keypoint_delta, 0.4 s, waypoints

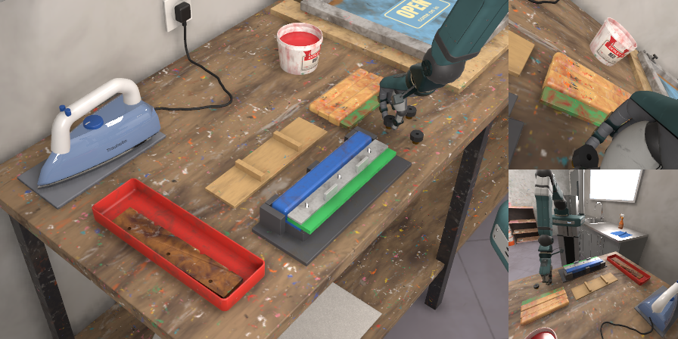R 284 923 1168, 0 100 0, -38 0 92, 11, tips 16 29 124, 16 66 125, 7 43 71. Base. Camera 955, -1 67 74, 100 1 0

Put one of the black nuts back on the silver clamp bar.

R485431479497499509503499488t500504499i500495500m500500495 B500500500
